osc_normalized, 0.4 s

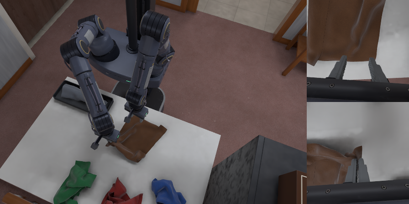R 536 119 878, 0 0 -100, -1 -100 0, 3. L 376 197 884, 0 0 -100, -16 -99 0, 48. Base. Camera 799 403 1940, -45 -13 -88, -36 93 5

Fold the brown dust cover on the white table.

[0.000, 0.000, 0.000, 0.000, 0.000, 0.000, 1.00, -0.087, -0.083, -0.152, 0.004, -0.001, -0.011, 0.13, 0.000, 0.000, 0.000]
